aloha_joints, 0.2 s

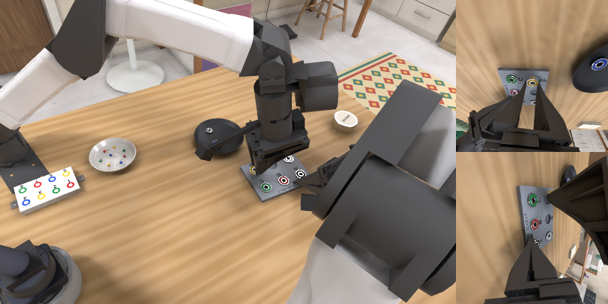R joints 5 36 95 37 44 18, 444 -132 18, 8 73 -68, 9 67 73, 0. L joints 47 50 53 64 95 18, 399 -57 31, 23 -11 -97, 48 88 1, 21. Camera 58 -278 505, 50 45 -74, 72 -69 8
[0.816, 0.874, 0.919, 1.109, 1.663, 0.306, 0.28, 0.094, 0.623, 1.656, 0.644, 0.769, 0.311, 0.00]

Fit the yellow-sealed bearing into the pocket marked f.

[0.816, 0.874, 0.920, 1.109, 1.677, 0.302, 0.14, 0.094, 0.623, 1.656, 0.644, 0.769, 0.311, 0.00]
